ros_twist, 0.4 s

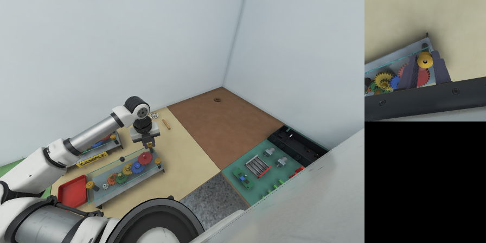R 605 -40 108, 0 0 -100, -8 -100 0, 25. Base. Camera 243 -35 593, 64 -31 -71, -43 -90 0

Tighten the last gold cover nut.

twist: {linear: {x: 0.001, y: -0.001, z: -0.001}, angular: {x: -0.01, y: 0.00, z: -1.96}}
gripper: {position: 0.040}
cmd_vel: {linear: {x: 0.000, y: 0.000}, angular: {z: 0.000}}
